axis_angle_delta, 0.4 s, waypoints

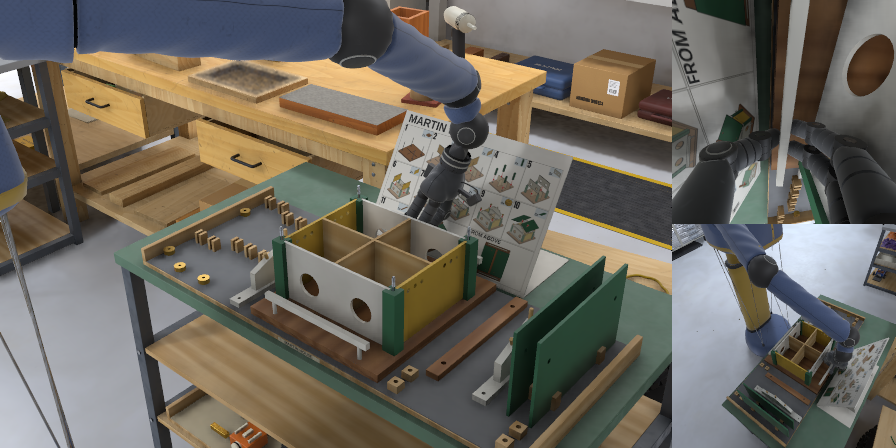R 918 -289 82, -20 28 -94, -98 -11 17, 6, tips 0 -14 176, 15 14 178, -15 14 178. Base. Camera -241 -1312 968, 58 65 -49, 73 -68 -3

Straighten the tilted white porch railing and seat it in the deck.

position: 0.3 0.1 -0.2; rotation: -0.96 0.28 -0.07 0.1; gripper: 0.0; thumb: 0.0 1.8 -0.8; index: 0.0 -1.3 -0.6; middle: 0.0 -1.4 -0.6
base: 0.0 0.0 0.0
